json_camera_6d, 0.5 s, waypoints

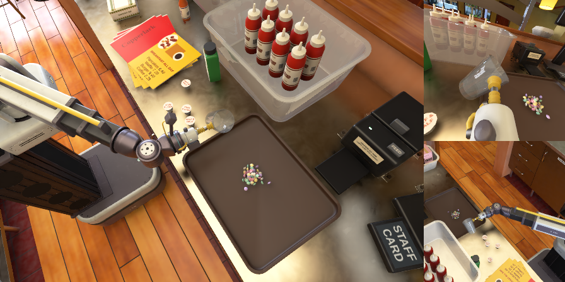R 1 -46 711, 89 -42 18, 39 49 -78, 0. Camera 735, -11 -43 -90
{"arm": {"position": [0.001, -0.046, 0.711], "rotation": [-0.243, -0.765, -0.597, 0.388, 0.487, -0.782], "gripper": 0.000}}

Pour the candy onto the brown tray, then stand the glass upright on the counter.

{"arm": {"position": [-0.033, -0.094, 0.749], "rotation": [-0.509, -0.859, -0.057, 0.103, 0.005, -0.995], "gripper": 0.000}}
